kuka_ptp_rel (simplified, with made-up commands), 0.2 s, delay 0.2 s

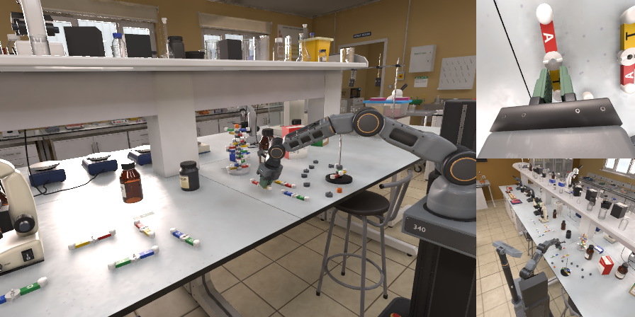R joints 59 57 58 -19 46 45, 362 -597 945, -2 -42 -91, -100 6 0, 17. Torso joints 521. Base. Camera 1147 226 1369, -59 -76 -26, -78 62 -5

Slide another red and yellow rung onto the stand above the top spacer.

PTP_REL {A1 2.65, A2 -8.99, A3 10.32, A4 0.15, A5 -1.96, A6 -1.07}
GRIP(0.4)
